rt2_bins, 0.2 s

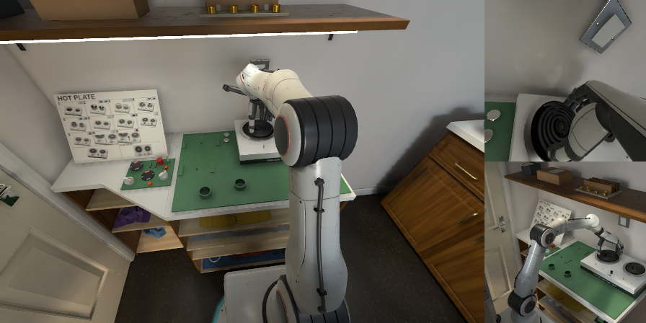R 764 -19 115, 1 0 -100, 82 -57 1, 104, tips 23 5 177, 30 130 178, 6 131 179, -18 131 173, -40 132 153. Base. Head -7 46. Camera 21 147 631, 69 -8 -72, -12 -99 0

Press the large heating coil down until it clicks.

0 126 128 129 128 129 128 57 127 127 128 128 128 128 128 128 128 128 128 128 128 128 128 128 128 128 128 128
